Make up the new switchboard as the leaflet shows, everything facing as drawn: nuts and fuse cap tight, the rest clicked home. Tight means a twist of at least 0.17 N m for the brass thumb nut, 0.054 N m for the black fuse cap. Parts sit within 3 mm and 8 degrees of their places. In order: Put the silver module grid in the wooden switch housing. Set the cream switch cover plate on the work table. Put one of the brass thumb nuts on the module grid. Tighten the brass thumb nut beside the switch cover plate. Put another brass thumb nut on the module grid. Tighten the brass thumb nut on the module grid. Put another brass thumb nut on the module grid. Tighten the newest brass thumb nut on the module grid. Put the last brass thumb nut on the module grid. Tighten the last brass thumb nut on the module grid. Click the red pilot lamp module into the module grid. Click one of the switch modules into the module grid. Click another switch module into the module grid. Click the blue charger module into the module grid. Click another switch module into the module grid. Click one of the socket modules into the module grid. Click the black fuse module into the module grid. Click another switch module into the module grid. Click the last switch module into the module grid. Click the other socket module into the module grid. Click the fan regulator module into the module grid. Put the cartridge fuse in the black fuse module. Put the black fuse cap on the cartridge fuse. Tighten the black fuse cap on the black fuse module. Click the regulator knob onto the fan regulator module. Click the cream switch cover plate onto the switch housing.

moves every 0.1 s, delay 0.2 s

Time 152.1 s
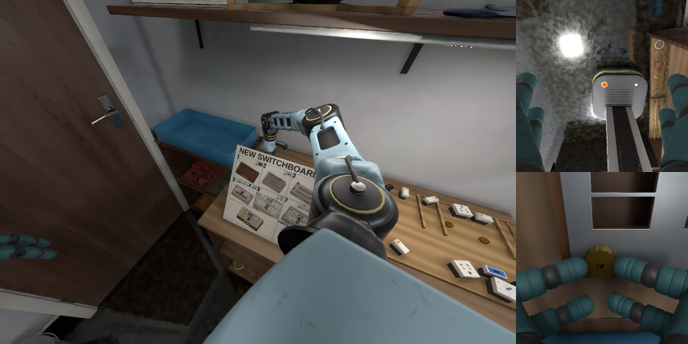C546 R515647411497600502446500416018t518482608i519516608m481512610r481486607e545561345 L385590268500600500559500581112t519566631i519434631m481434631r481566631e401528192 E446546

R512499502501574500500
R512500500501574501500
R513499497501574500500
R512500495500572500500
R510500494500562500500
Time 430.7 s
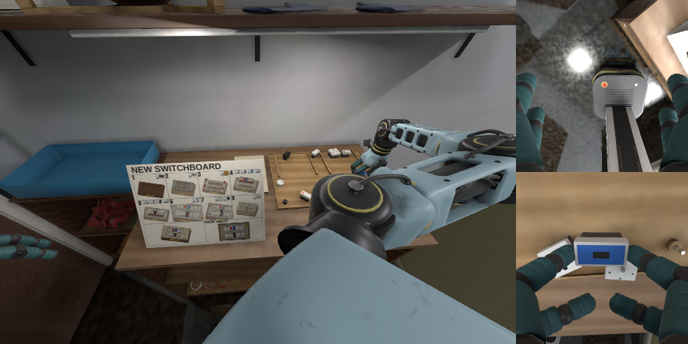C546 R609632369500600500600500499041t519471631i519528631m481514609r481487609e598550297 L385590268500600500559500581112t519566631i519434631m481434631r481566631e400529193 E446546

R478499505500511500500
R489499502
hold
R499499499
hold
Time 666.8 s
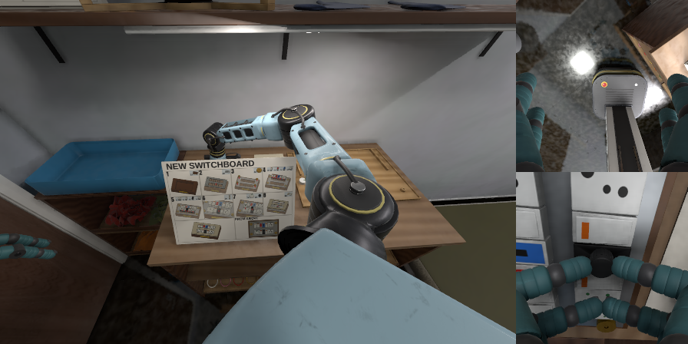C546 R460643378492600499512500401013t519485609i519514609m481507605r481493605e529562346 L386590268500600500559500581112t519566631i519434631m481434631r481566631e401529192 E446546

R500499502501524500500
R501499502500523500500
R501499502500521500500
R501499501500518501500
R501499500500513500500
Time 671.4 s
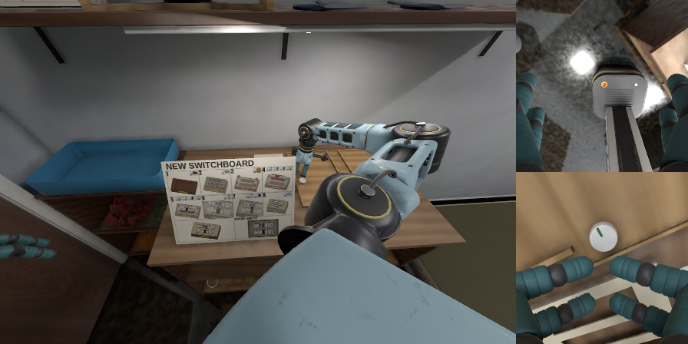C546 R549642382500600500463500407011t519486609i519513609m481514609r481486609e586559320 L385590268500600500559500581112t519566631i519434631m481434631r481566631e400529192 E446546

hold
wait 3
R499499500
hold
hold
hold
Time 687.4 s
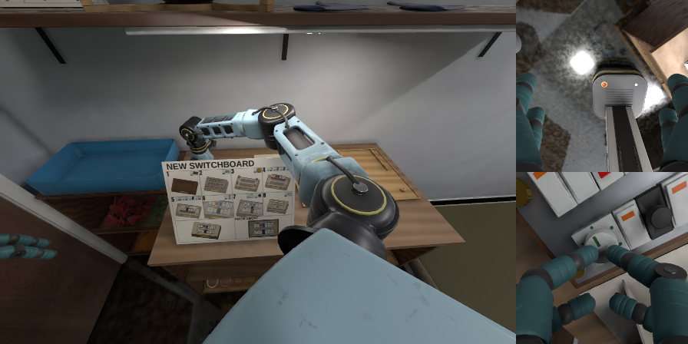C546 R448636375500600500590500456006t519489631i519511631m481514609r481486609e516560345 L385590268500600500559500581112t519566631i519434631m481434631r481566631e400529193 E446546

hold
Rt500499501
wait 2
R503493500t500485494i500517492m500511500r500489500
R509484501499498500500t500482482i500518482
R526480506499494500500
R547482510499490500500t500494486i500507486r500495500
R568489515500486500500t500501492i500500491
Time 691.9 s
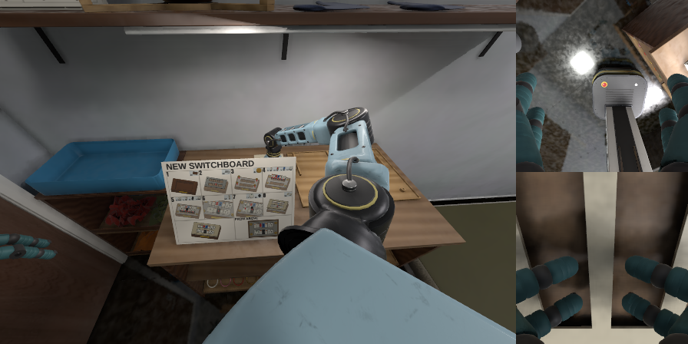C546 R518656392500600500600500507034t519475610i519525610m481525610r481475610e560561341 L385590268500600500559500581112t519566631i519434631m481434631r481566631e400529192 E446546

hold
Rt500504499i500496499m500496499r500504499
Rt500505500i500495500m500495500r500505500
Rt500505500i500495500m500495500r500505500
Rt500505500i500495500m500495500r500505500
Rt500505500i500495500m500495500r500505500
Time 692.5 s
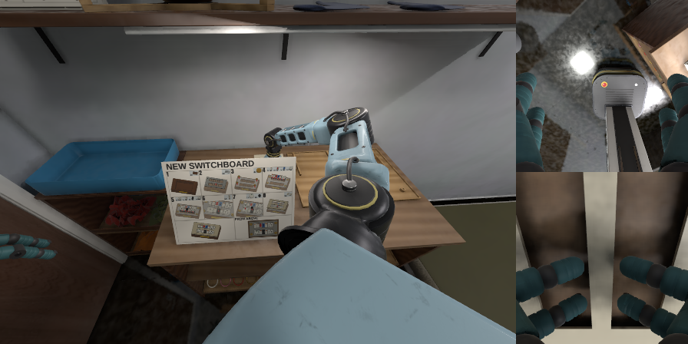C546 R519656392500600500600500507023t519480609i519520609m481520609r481480609e560561341 L385590268500600500559500581112t519566631i519434631m481434631r481566631e400529192 E446546

Rt500505500i500495500m500495500r500505500
Rt500505500i500495500m500495500r500505500
Rt500499500i500495500m500495500r500503500
R500500499t500502498i500497497m500496497r500503497
Ri500497497r500503497
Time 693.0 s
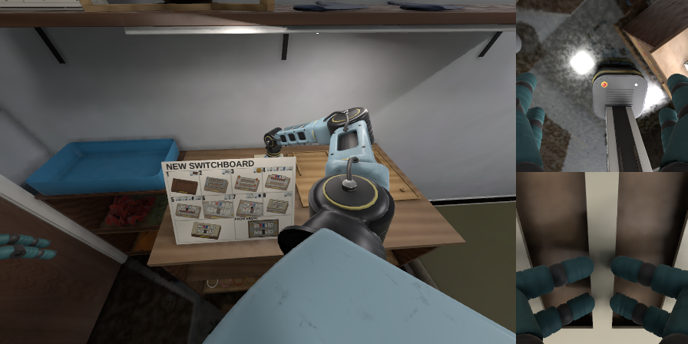C546 R519656392500600500600500507010t519487609i519514609m481514610r481486609e560561341 L385590268500600500559500581112t519566631i519434631m481434631r481566631e400529193 E446546

Rt500504498i500496497m500496497r500505497
hold
Rt500504499i500495498m500495498r500506498
Rt500504498i500494497m500494497r500506497
Ri500493496m500493496r500507496
Rt500505497i500492495m500492495
hold
R500499499i500491494m500491494r500508494
R500495499
R500489499t500506495i500490493m500490493r500509493
R500482498
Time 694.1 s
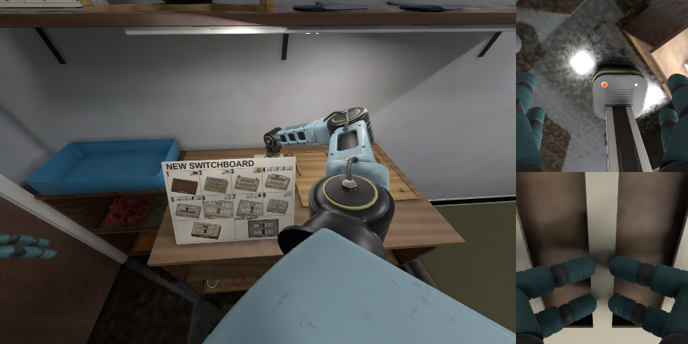C546 R518656392500600500600500506009t519488608i519513608m481513608r481487608e560561341 L385590268500600500559500581112t519566631i519434631m481434631r481566631e400529193 E446546

R500471498t500507495i500489492m500489492r500510492
R501461498
R497455498
R491454497
R484461496
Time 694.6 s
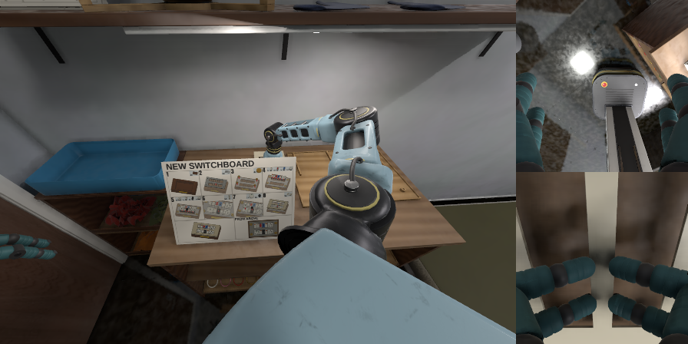C546 R518649392499600500600501507009t519488608i519513609m481513608r481487608e563559339 L385590267500600500559500581112t519566631i519434631m481434631r481566631e400529192 E446546

R479474495
R480486495
hold
hold
R498498499
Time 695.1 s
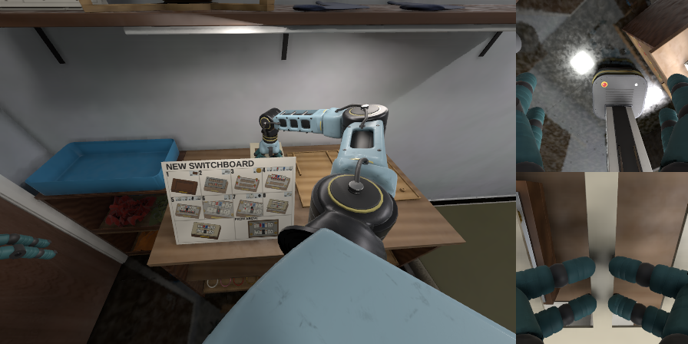C546 R513635391499600500600501506009t519488608i519513609m481513608r481487608e565557338 L385590268500600500559500581112t519566631i519434631m481434631r481566631e400529192 E446546

hold
R500498499
R499498499
R496496501500495500500
R491494505500488500500
R485491509500478500500
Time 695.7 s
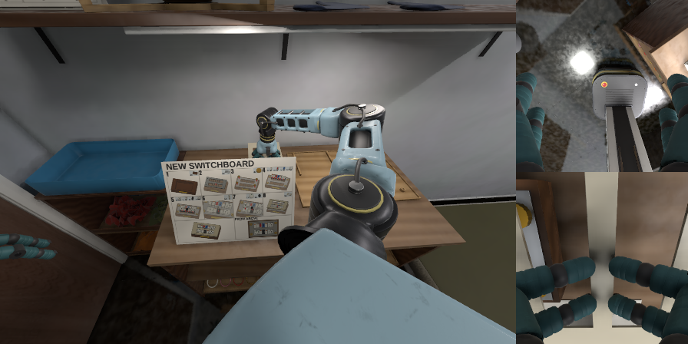C546 R511635391500600500600500507009t519488608i519513609m481513608r481487608e564557339 L385590268500600500559500581112t519566631i519434631m481434631r481566631e400529192 E446546

R479489513500470500500
R472488514501463500500
R466489512501457500500
R461492508501454500500
R458495503501452500500e462501511
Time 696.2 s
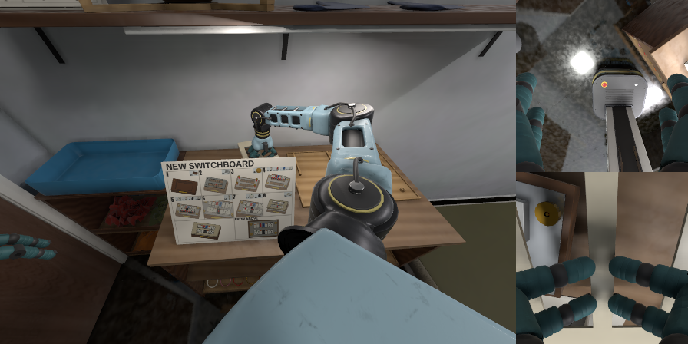C546 R505632395500600499594501535009t519488608i519513609m481513608r481487608e557558342 L385590268500600500559500581112t519566631i519434631m481434631r481566631e400529192 E446546

R455497500500451500500
R454497498501451500500
R452497493501451500500
R452498486501453500500
R455500477501458500500
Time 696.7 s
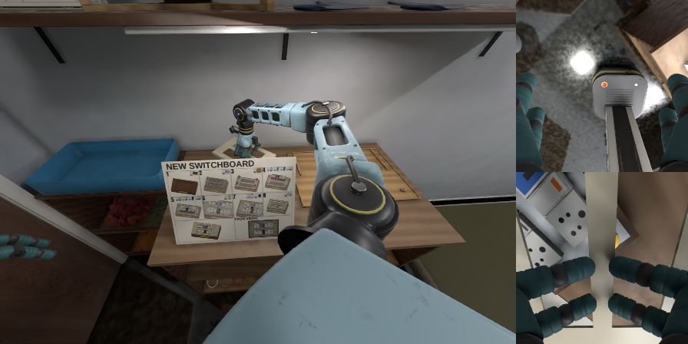C546 R488631397500600499553501585009t519488608i519513609m481513608r481487608e543559346 L385590267500600500559500581112t519566631i519434631m481434631r481566631e400529192 E446546

R460502471501466500500
R472507474501477501500
R483511481501486501500
R493510490r500510493
R498506495
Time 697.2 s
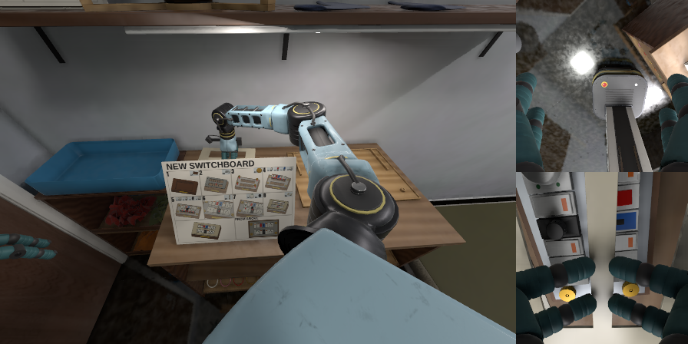C546 R472631390501600501501499600009t519488608i519513609m481513608r481487608e533560346 L386590268500600500559500581112t519566631i519434631m481434631r481566631e401529192 E446546

hold
R500500498
hold
hold
R501508499499500500500
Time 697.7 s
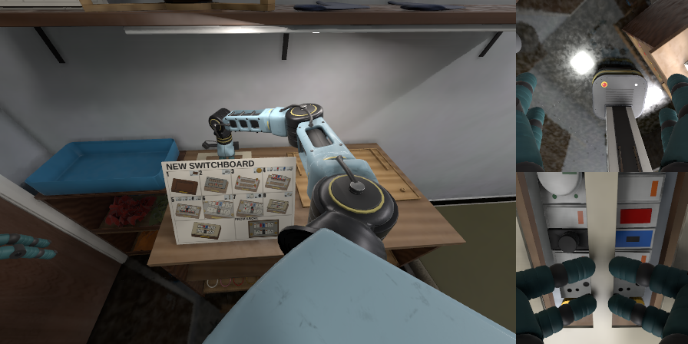C546 R469634387500600501495499600009t519488608i519513609m481513608r481487608e533561346 L386590268500600500559500581112t519566631i519434631m481434631r481566631e401529192 E446546

R501518499
R501523499
R500521498
R501513498
R501506498
hold
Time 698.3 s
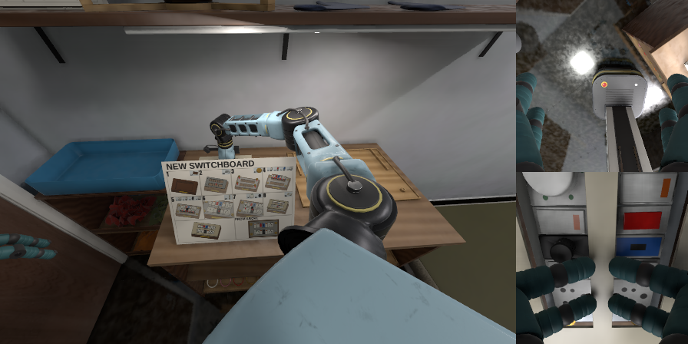C546 R470641388500600500495500600009t519488608i519513609m481513608r481487608e531563346 L385590268500600500559500581112t519566631i519434631m481434631r481566631e401529192 E446546

hold
hold
R499500499
R499502499
R499503499
R500503498
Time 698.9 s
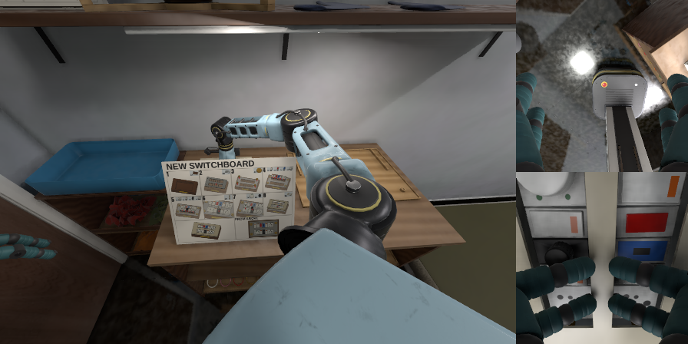C546 R470643388500600500495500600009t519488608i519513609m481513608r481487608e530564346 L385590268500600500559500581112t519566631i519434631m481434631r481566631e401529192 E446546

hold
R501502498501499500500
hold
hold
hold
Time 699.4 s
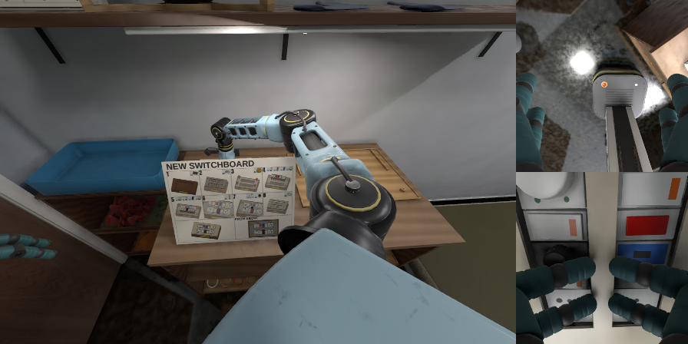C546 R469644388500600500495500600009t519488608i519513609m481513609r481488608e529564346 L385590268500600500559500581112t519566631i519434631m481434631r481566631e400529192 E446546

Rt500505497i500491493m500491494r500507496
Rt500502499i500497498m500497498r500502499
Rt500499500i500501500m500501500r500499500
Rt500496500i500503500m500504500r500497500
Rt500495500i500505500m500505500r500495500
R501501499500500500500t500495501
R501501498t500495502
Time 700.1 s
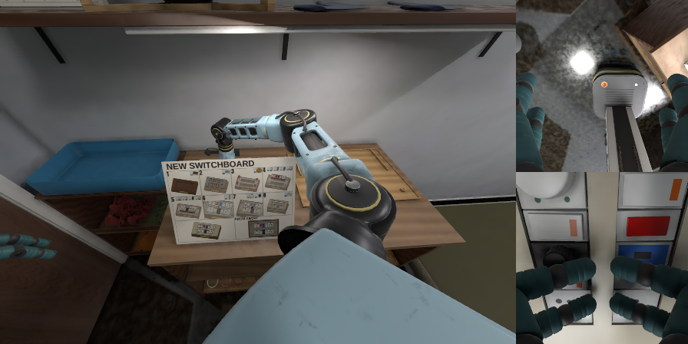C546 R469644388500600500494500600011t519488606i519515609m481515609r481487608e530564346 L385590268500600500559500581112t519566631i519434631m481434631r481566631e401529192 E446546

hold
Rt500495502
hold
Rt500495502
Rt500495503
Rt500494503
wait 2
R499498496t500494503
R498495496
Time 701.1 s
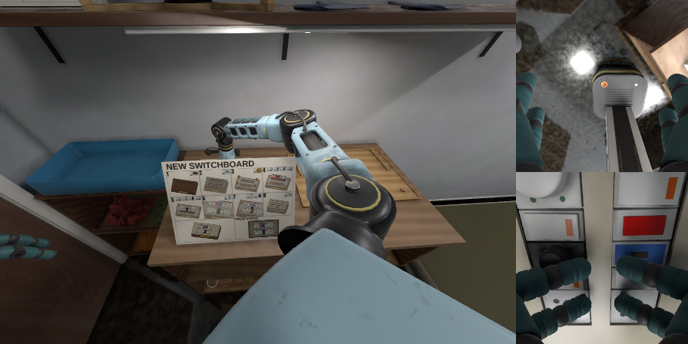C546 R469644388499600499495501600018t519484607i519519609m481518609r481483608e530564346 L385590267500600500559500581112t519566631i519434631m481434631r481566631e400529192 E446546

R493495496t500494504
R489496496
R485498496
R485500496t500497502
R489500497t500498501
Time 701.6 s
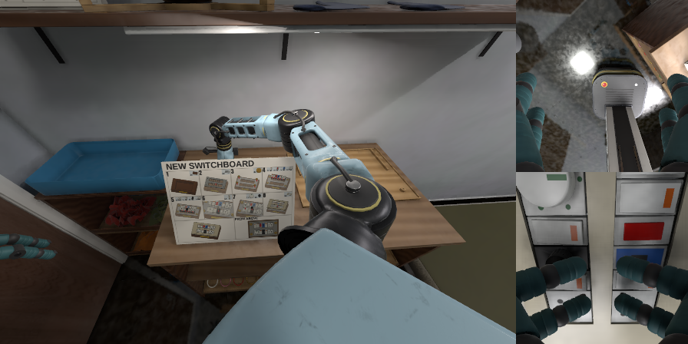C546 R467642388499600500495500600022t519480609i519519609m481518609r481483608e527564346 L385590268500600500559500581112t519566631i519434631m481434631r481566631e400529192 E446546

Rt500502499
R498499499t500503499r500499501
R500499499t500503499
hold
hold
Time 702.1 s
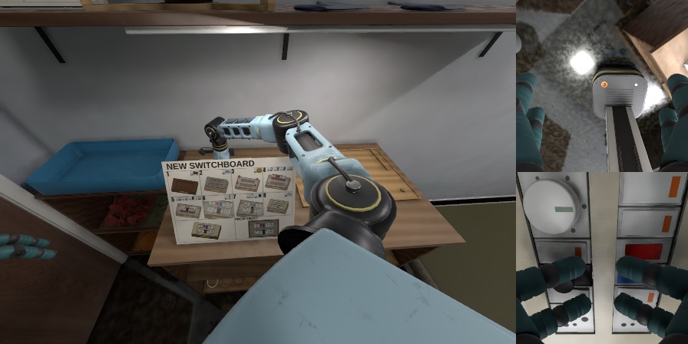C546 R464643387500600500494500600021t519481609i519519609m481518609r481482609e525565346 L386590268500600500559500581112t519566631i519434631m481434631r481566631e400529192 E446546

R502492499t500502499i500498499m500498499r500502499
R503485500t500506497i500491495m500491495r500508496
R504480500t500502499i500497498m500497498r500503499
R504480499t500506497i500491495m500491495r500509495
R503486499t500501501i500499501m500499501r500501501
Rt500504498i500494497m500494497r500506497
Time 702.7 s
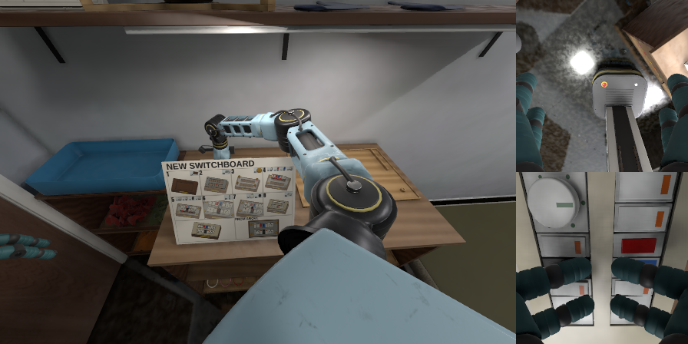C546 R464640388499600500494500600012t519485607i519514607m481513607r481487607e526563346 L386590268500600500559500581112t519566631i519434631m481434631r481566631e401529192 E446546

R501497499500500499500t500500501i500501502m500501502r500500502
Rt500499502i500503503m500503503r500497503
hold
hold
Rr500498501
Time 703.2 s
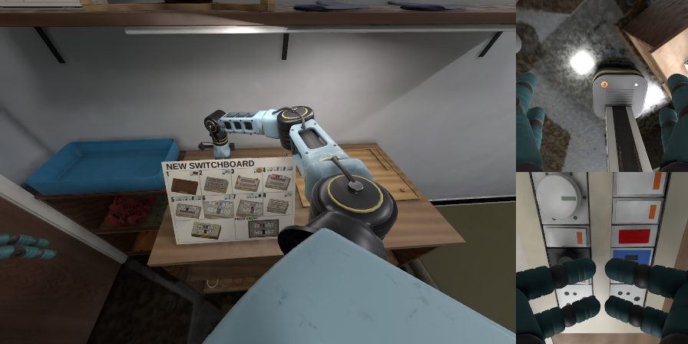C546 R465636388500600500494500600007t519488607i519511606m481511606r481490607e527562346 L385590268500600500559500581112t519566631i519434631m481434631r481566631e401529192 E446546

Rt500501507i500495503
Rt500508505
Rt500508505
Rt500508504i500495502
Rt500508504i500495502
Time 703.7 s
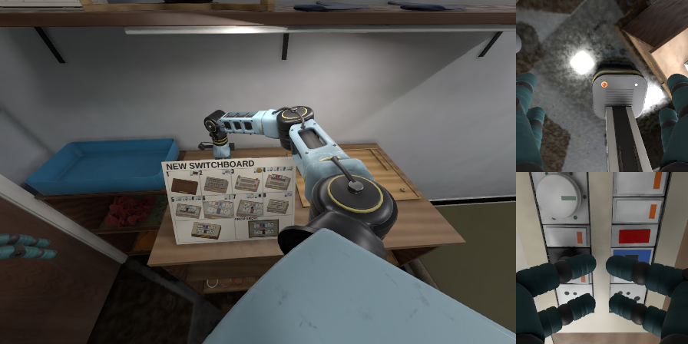C546 R465636388500600500494500600001t519492615i519509611m481513609r481486609e527562346 L385590268500600500559500581112t519566631i519434631m481434631r481566631e401529192 E446546

Rt500508503i500495501
Rt500505504i500495501
Rt500501505i500494501
Rt500499506i500494501
Rt500497506i500494501
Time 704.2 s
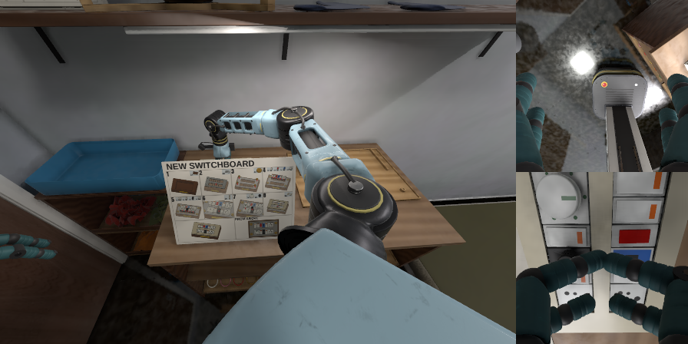C546 R465636388500600500494500600000t519497622i519508616m481513609r481486609e527562346 L386590268500600500559500581112t519566631i519434631m481434631r481566631e401529192 E446546

Rt500495506i500494501
Ri500494501
Ri500494501
Rt500499501i500495501
Ri500498502
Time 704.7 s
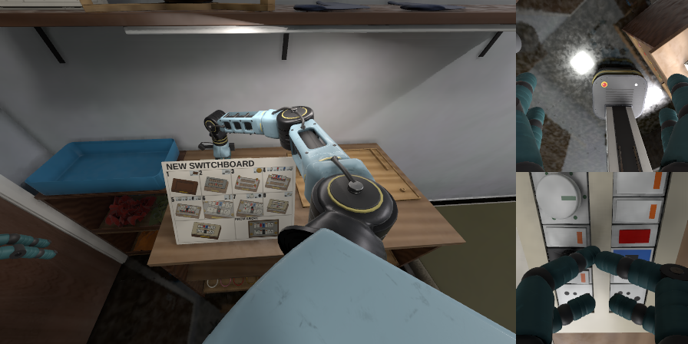C546 R465636388500600500494500600000t519491630i519502618m481513609r481486609e527562346 L386590268500600500559500581112t519566631i519434631m481434631r481566631e401529192 E446546

Ri500500503
Ri500501503
Ri500502503
Ri500503503
Ri500503503
Ri500503503
Ri500503503
Ri500503503
Ri500503503
Ri500503503
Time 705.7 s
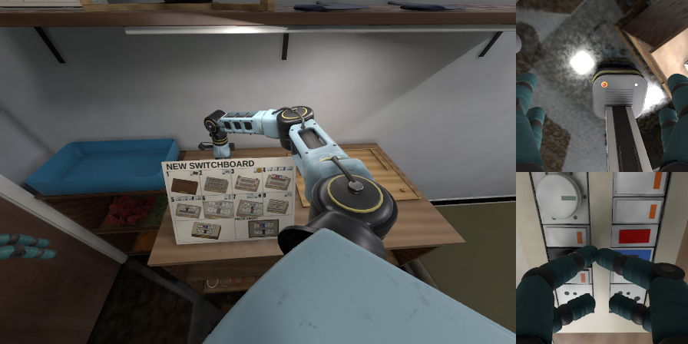C546 R465636388500600500494500600000t519490631i519504626m481513609r481486609e527562346 L386590268500600500559500581112t519566631i519434631m481434631r481566631e401529192 E446546

Ri500503503
Ri500503503
Ri500504503
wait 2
R501502498i500501501
R501506498
R501507498
R500506498
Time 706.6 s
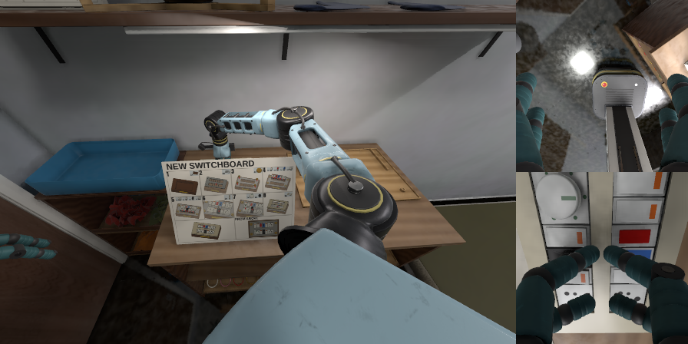C546 R465637388500600500494500600003t519490631i519509631m481513609r481486609e527562346 L386590268500600500559500581112t519566631i519434631m481434631r481566631e401529192 E446546

R500504498
R501502498
hold
R502501499
Rt500498501
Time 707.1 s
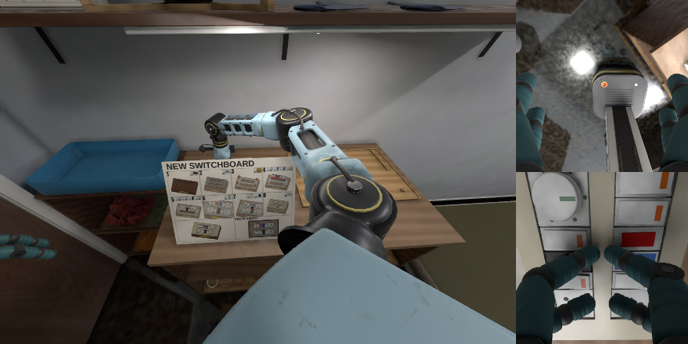C546 R465639387500600500494500600002t519491631i519510631m481513609r481486609e527563346 L385590268500600500559500581112t519566631i519434631m481434631r481566631e400529192 E446546

R502500499t500497501
R502500498t500496501e498497500
R502500498t500495501
R502500498500500500500t500494502
hold
Rt499494503
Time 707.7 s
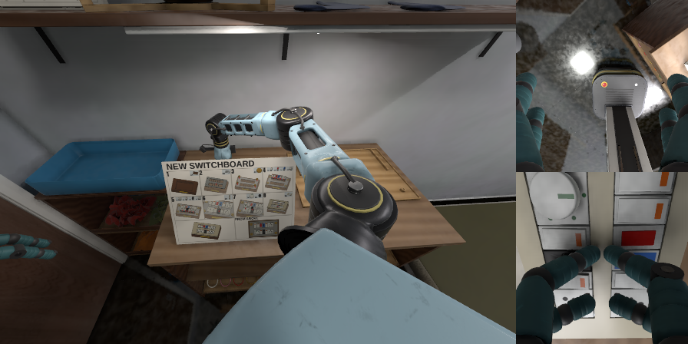C546 R466639387500600500495500600002t519491631i519509631m481513609r481486609e527562346 L386590268500600500559500581112t519566631i519434631m481434631r481566631e401529192 E446546

Rt499494503
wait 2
R501498497t499494502
R501496497
R501494497t500494501
R501492498t500495500
Rt501497499
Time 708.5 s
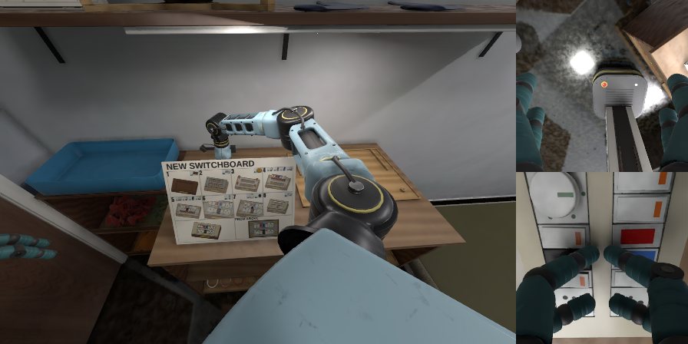C546 R466639387500600500495500600003t518490632i519509631m481513609r481486609e528562346 L386590268500600500559500581112t519566631i519434631m481434631r481566631e401529192 E446546

R500495498t501501498
Rt501504499
Rt500504500
hold
hold
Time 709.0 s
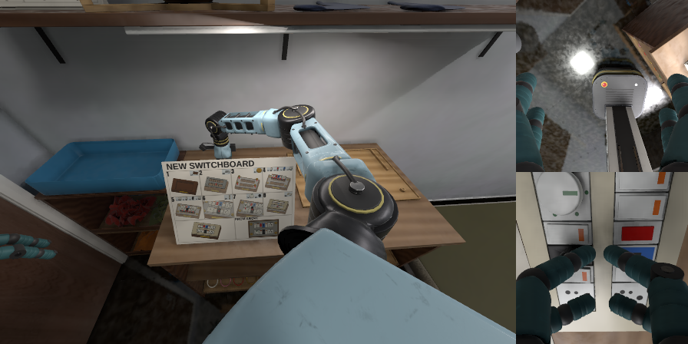C546 R466637387500600500495500600005t519488631i519509631m481513609r481486609e528561346 L385590268500600500559500581112t519566631i519434631m481434631r481566631e401529192 E446546

Rt500482496i500523495m500495500r500505500
Rt500471491i500530491
hold
Rt500486491i500514491m500495500r500505500
Rt500499492i500502492m500495500r500505500
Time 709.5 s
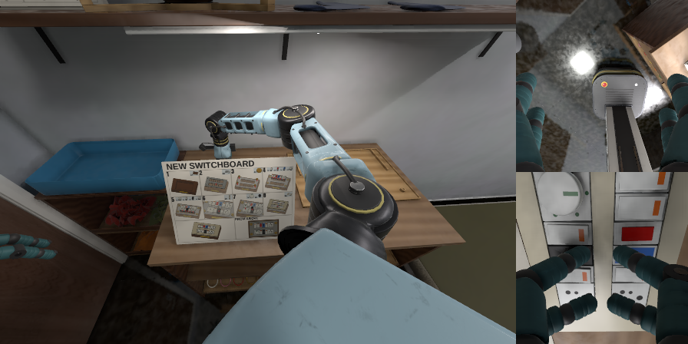C546 R466637387500600500494500600031t519477628i519523629m481511609r481489609e528561346 L386590268500600500559500581112t519566631i519434631m481434631r481566631e401529192 E446546

Rt500505493i500496493
Rt500507494i500494494m500497500r500503500
Rt500506495i500493494
Rt500505495i500494495
Rt500504496i500496496
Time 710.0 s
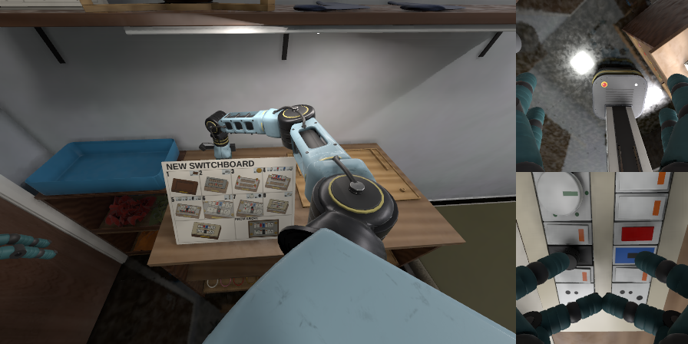C546 R466637387500600500494500600049t519468616i519533617m481506610r481493610e528561346 L385590268500600500559500581112t519566631i519434631m481434631r481566631e401529192 E446546

Ri500497497
Rt500503498i500498497
Rt500503499i500498498
Rt500504499i500497498
Rt500504499i500496499
Rt500506499i500496499
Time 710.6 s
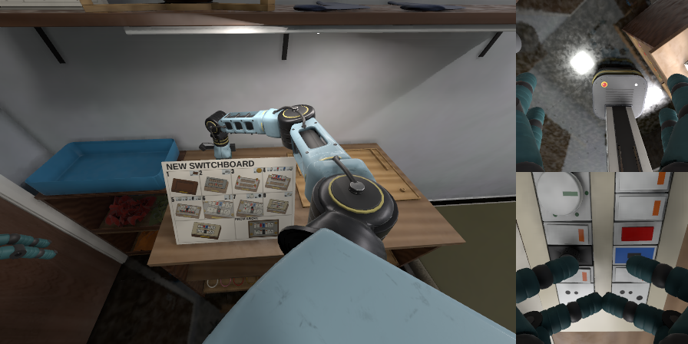C546 R466637387500600500494500600034t519476610i519526610m481506610r481494610e528561346 L385590268500600500559500581112t519566631i519434631m481434631r481566631e401529192 E446546

Rt500505500i500496500
Rt500505500i500495500
Rt500505500i500495500
Rt500505500i500495500m500498499r500502499
Rt500505500i500495500
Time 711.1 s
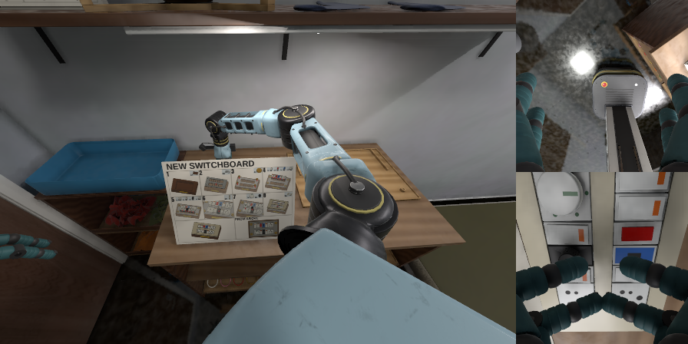C546 R466637387500600500494500600019t519484609i519519609m481506610r481494610e528561346 L386590268500600500559500581112t519566631i519434631m481434631r481566631e401529192 E446546

Rt500505500i500495500
Rt500505500i500495500
Rt500505500i500495500
Rt500505500i500495500
Rt500505500i500495500
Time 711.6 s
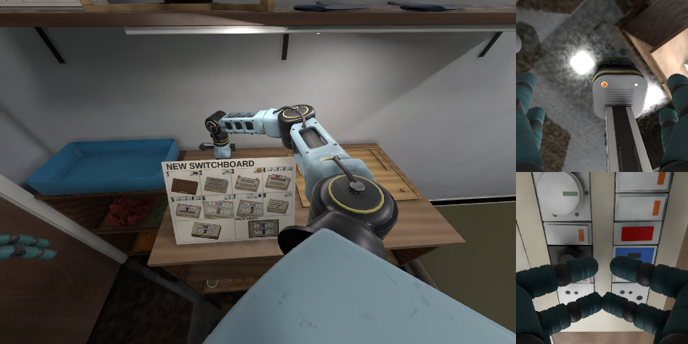C546 R466637387500600500494500600006t519490609i519513609m481506610r481493610e528561346 L385590268500600500559500581112t519566631i519434631m481434631r481566631e401529192 E446546

Ri500495500
Ri500495500
Rt500501499i500498498m500497497r500503497
Rt500502498i500498497m500496497r500504497
Ri500498497
hold
Rm500497498
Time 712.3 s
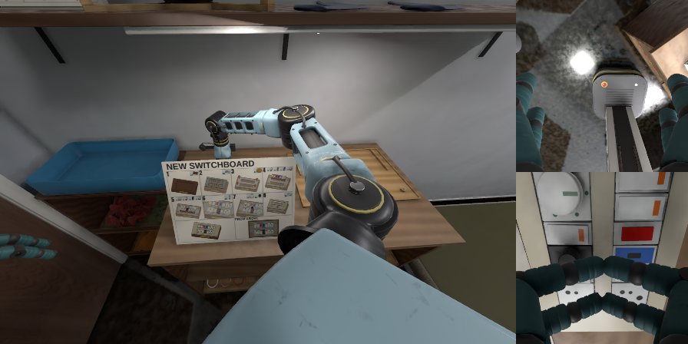C546 R466637387500600500494500600000t519495609i519508609m481506610r481494610e528561346 L385590268500600500559500581112t519566631i519434631m481434631r481566631e401529192 E446546

Rr500503498
R500500499
R499503499
R498507499m500498498
R497510499r500502498
R497511499i500498499
R497511499t500501499
R497511499r500502498
hold
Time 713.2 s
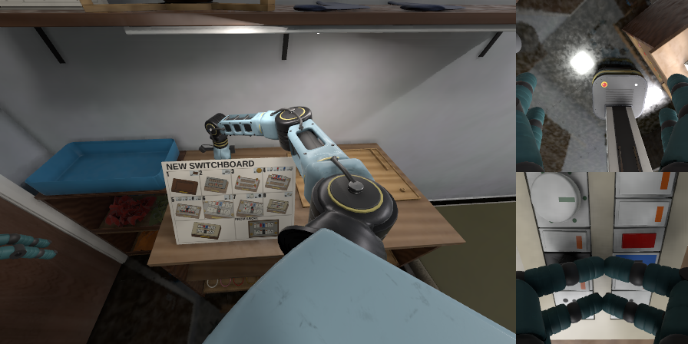C546 R465640387500600500494500600000t519495609i519508609m481506609r481494609e526563346 L385590268500600500559500581112t519566631i519434631m481434631r481566631e401529192 E446546

Rm500498498
Ri500499498
Rr500502498
hold
Rt500500499
R500500498i500498499
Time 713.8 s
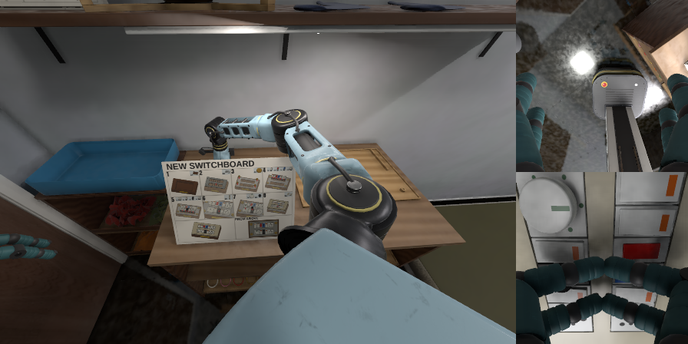C546 R464643388500600500495500600000t519495608i519509608m481506609r481494609e524564346 L386590268500600500559500581112t519566631i519434631m481434631r481566631e401529192 E446546

R500502498m500499499r500501499
R500504498t500501500
R501505498
R501505498
R501505498
R500505498
R500506498
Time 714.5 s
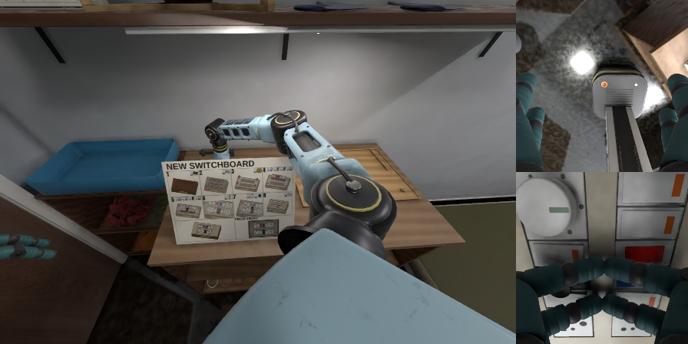C546 R464645387500600500495500600000t519495608i519508608m481507609r481493609e524565345 L386590268500600500559500581112t519566631i519434631m481434631r481566631e401529192 E446546

Rt500505496i500492494m500492494r500508494
R500506499t500509493i500486489m500485488r500514489
Rt500510491i500483485m500483484r500516486
Rt500510492i500484486m500483485
hold
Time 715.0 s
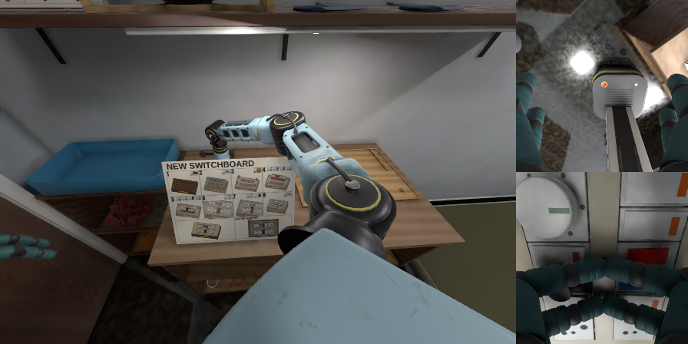C546 R464646388500600500495500600000t519497607i519507607m481506607r481495606e523566346 L385590268500600500559500581112t519566631i519434631m481434631r481566631e400529193 E446546

Ri500485487m500484486r500516488
Rm500483486
hold
Rt500507495i500488491m500487490r500512491
R501505499t500503498i500493495m500491494r500508495
R501506499t500499500i500498499m500496498r500503499
Rt500497502i500502501m500500501r500499502
Rm500501500r500499501
Ri500502501m500501501r500498501
Rt500499500i500499499m500498499r500501499
Rt500503497i500492494m500492493r500507494
R501506498500500500500t500507493i500487488m500487487r500512488
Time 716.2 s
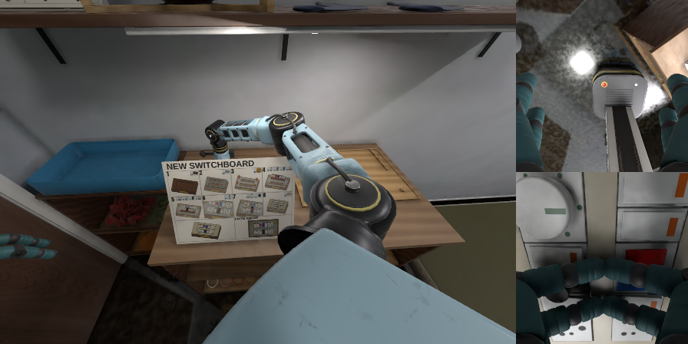C546 R464646388500600500494500600000t519496606i519508607m481507607r481495606e523566346 L385590268500600500559500581112t519566631i519434631m481434631r481566631e400529193 E446546

hold
Rt500503497i500492493m500491492r500507493
Rt500500501i500497497m500496497r500502498
R501505498t500497503i500502501m500501501r500498502
R501506498t500494504i500506503m500505503r500495504
Rt500493505i500506505m500507505r500492506
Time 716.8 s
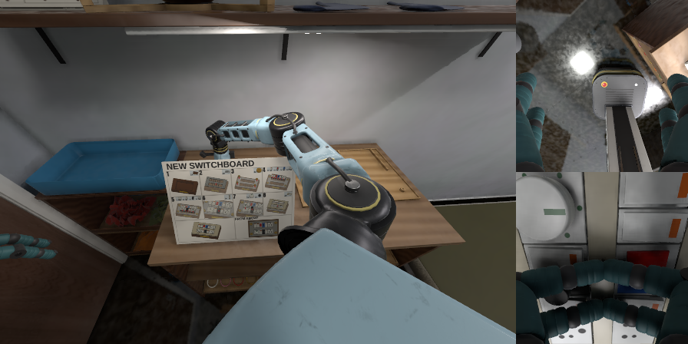C546 R464646388500600500494500600000t519496604i519507604m481506604r481495603e523566345 L385590268500600500559500581112t519566631i519434631m481434631r481566631e400529193 E446546

Ri500506505m500507505
Rm500507505
Rr500493505
Rt500496504i500504504m500505504r500494505
Rt500492504i500507504m500508504r500491505
Rt500497502i500500499m500501500r500498501
Rt500502499i500493495m500493495r500505497
Rt500506496i500487490m500488490r500510492
Ri500488491m500488491r500510493
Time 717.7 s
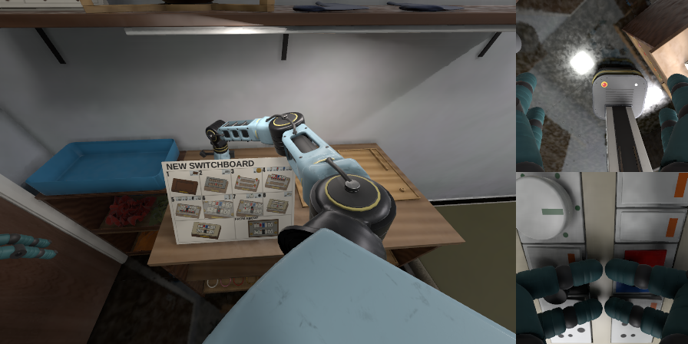C546 R464646388499600500495500600001t519493604i519510605m481510605r481493603e523566346 L385590268500600500559500581112t519566631i519434631m481434631r481566631e400529193 E446546

R501505499i500491493m500491493r500508494
R501501499t500503498m500492494r500507495
R501497499i500492494
R501493499t500501498i500495495m500495495r500505496
R501490499t500498501i500499499m500499499r500501500
Rt500496503i500503502m500503502r500496503
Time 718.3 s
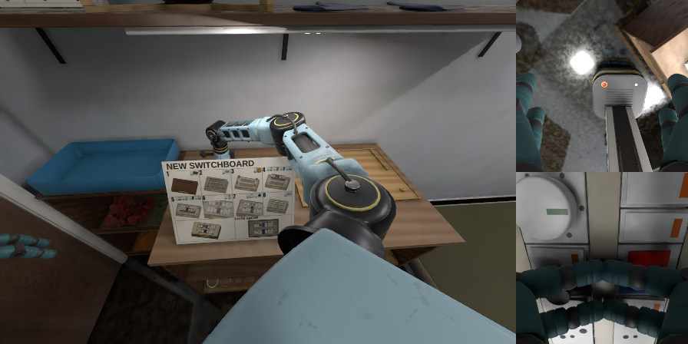C546 R464646388499600500494500600000t519495603i519506603m481506603r481495602e523566346 L385590268500600500559500581112t519566631i519434631m481434631r481566631e400529193 E446546

Rt500494504i500508504m500507504r500492505
Rt500494504i500508504m500507504r500492505
R500498499t500499501i500502501m500501501r500498501
Rt500507495i500491494m500491494r500509494
Rt500512491i500484487m500484487r500516487
